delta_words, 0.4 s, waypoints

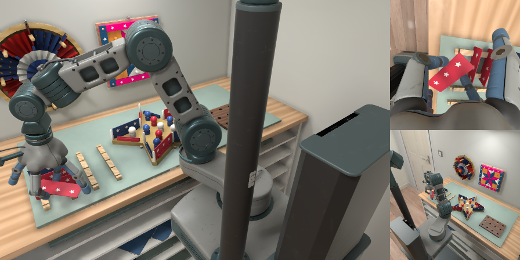R -400 536 547, -13 99 1, 4 -1 100, 42, tips 0 -31 157, 102 0 154, 0 30 157, -97 0 156. Base. Camera 630, -1 55 84, 100 1 0

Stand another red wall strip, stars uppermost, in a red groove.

R up 7 tipaway 0 close 15t500507498i495500502m500488496r500500500 B500500500
